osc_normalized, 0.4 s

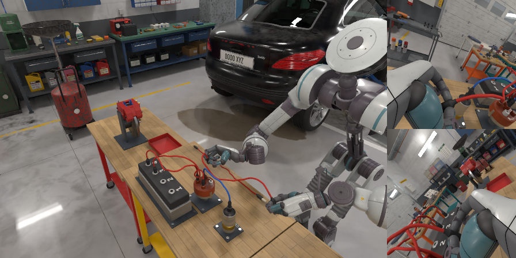R 727 -181 207, 97 14 -22, 15 -99 3, 0, tips 23 43 132, 28 70 134, 9 56 79. L 606 171 216, 24 -78 -58, -95 -30 1, 2, tips 23 -42 132, 27 -74 134, 9 -56 78. Base. Camera 1141 715 1009, -31 -79 -52, -92 39 -4

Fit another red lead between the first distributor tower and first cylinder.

[0.066, 0.287, -0.067, 0.021, -0.275, -0.351, 1.00, 0.000, 0.000, 0.000, 0.000, 0.000, 0.000, 0.000, 0.000, 0.000, 0.030, 0.135, 0.131, -0.219, -0.080, 0.073, 1.00, 0.000, 0.000, 0.000, 0.000, 0.000, 0.000, 0.000, 0.000, 0.000, 0.000, 0.000, 0.000]
